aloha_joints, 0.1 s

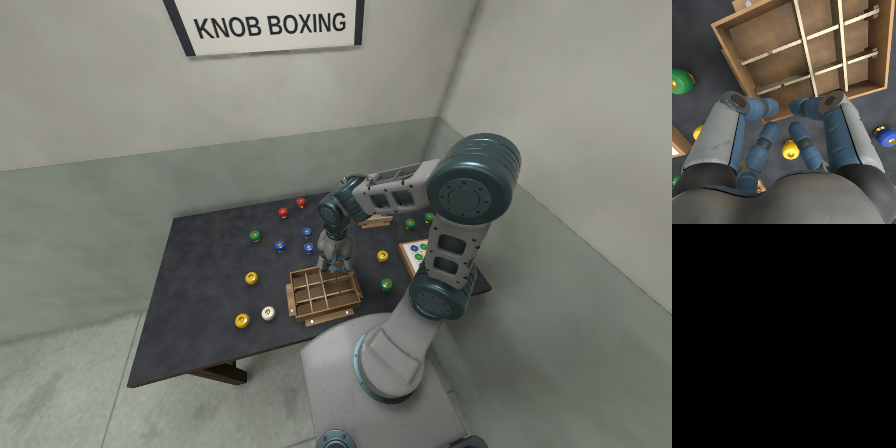R joints 59 -97 4 133 0 43 16, 364 30 99, 0 1 -100, 92 38 0, 25, tips 0 -22 157, 22 0 157, 0 22 157, -22 0 158. Torso joints 573. Base. Camera 13 140 740, 61 -19 -77, -30 -95 0
[1.031, -1.694, 0.068, 2.314, -0.004, 0.755, 0.272, 0.16, 0.000, -0.022, 0.157, 0.022, 0.000, 0.157, 0.000, 0.022, 0.157, -0.022, 0.000, 0.158, 0.573, 0.000, 0.000, 0.000]

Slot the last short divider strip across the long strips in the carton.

[1.067, -1.594, 0.101, 2.275, 0.000, 0.763, 0.308, 0.16, 0.000, -0.022, 0.157, 0.022, 0.000, 0.157, 0.000, 0.022, 0.158, -0.022, 0.000, 0.158, 0.573, 0.000, 0.000, 0.000]
